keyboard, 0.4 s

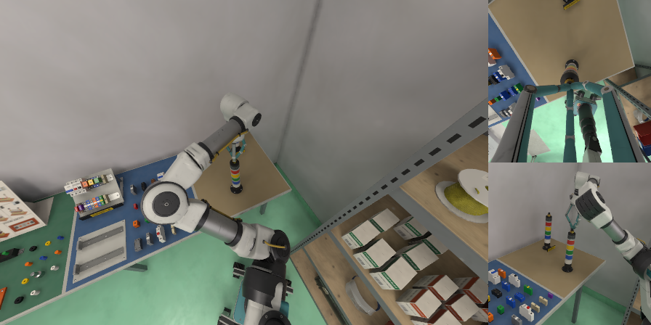R -47 624 502, -4 100 3, 86 5 -52, 0, tips 0 -3 197, 6 5 199, -6 5 199. Base. Head -74 53. Camera 949, 0 80 60, 100 0 0

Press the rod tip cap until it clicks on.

> r13 w1 z28 thumb 0 -9 0 index 7 4 1 middle -7 4 0
